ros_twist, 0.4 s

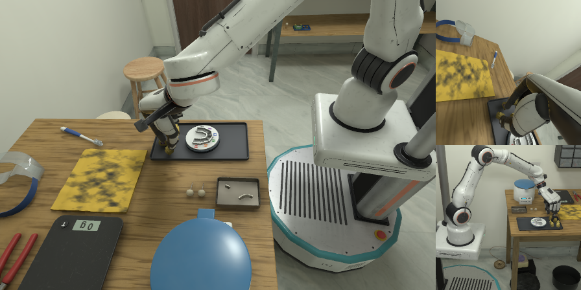R 615 275 59, 2 -1 -100, 85 -53 2, 8, tips 21 45 176, 22 87 178, 9 62 106, -14 57 94, -30 55 85. Base. Camera 355 658 528, 18 -63 -76, -97 -22 -5

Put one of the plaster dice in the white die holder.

twist: {linear: {x: -0.001, y: 0.001, z: -0.053}, angular: {x: 0.00, y: 0.00, z: 0.00}}
gripper: {position: 0.008}
thumb: {thumb_x: 0.000, thumb_y: 0.000, thumb_z: 0.000}
index: {index_x: 0.000, index_y: 0.000, index_z: 0.000}
middle: {middle_x: 0.000, middle_y: 0.000, middle_z: 0.000}
ring: {ring_x: 0.000, ring_y: 0.000, ring_z: 0.000}
little: {little_x: 0.000, little_y: 0.000, little_z: 0.000}
cmd_vel: {linear: {x: 0.000, y: 0.000}, angular: {z: 0.000}}
